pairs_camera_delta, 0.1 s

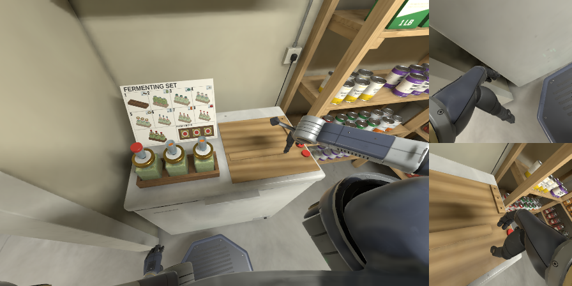R 324 10 661, 0 62 78, 54 -66 52, 52, tips 15 13 124, 24 80 125, 6 80 125, -10 41 66, -22 39 60. L -264 596 756, 0 62 79, 24 76 -60, 96, tips 15 12 123, 21 -106 124, 4 -106 125, -13 -107 122, -28 -104 102. Base. Head -14 52. Camera 1483, 0 -62 -78

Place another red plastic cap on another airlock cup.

R: position x=+49 y=+8 z=+22 rotation rx=-0.1 ry=+2.4 rz=+3.2 grip=+1 thumb thumb_x=+0 thumb_y=+0 thumb_z=+0 index index_x=+0 index_y=+0 index_z=+0 middle middle_x=+0 middle_y=+1 middle_z=+0 ring ring_x=+0 ring_y=+0 ring_z=+0 little little_x=+1 little_y=+0 little_z=+0 | L: position x=+0 y=+0 z=+0 rotation rx=+0.0 ry=+0.1 rz=+0.0 | head pan=+0.1 tilt=-0.1
